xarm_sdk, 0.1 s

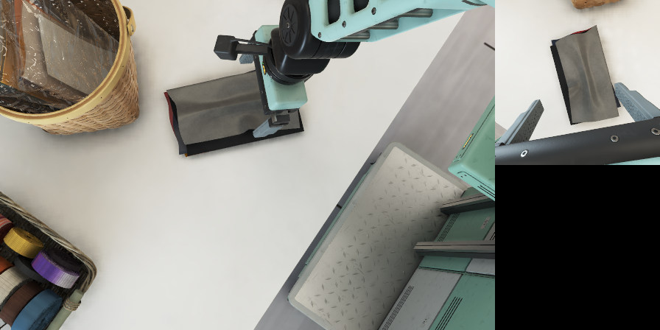R 610 24 129, 24 23 -94, 71 -71 0, 110. Camera 480 217 853, 10 -13 -99, -82 -57 -1
arm.set_servo_cartesian([609.5, 24.2, 128.7, 179.8, -19.3, 45.1])
arm.set_gripper_position(848)

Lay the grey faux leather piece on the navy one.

arm.set_servo_cartesian([582.3, 14.6, 150.2, 179.9, -19.1, 45.0])
arm.set_gripper_position(850)
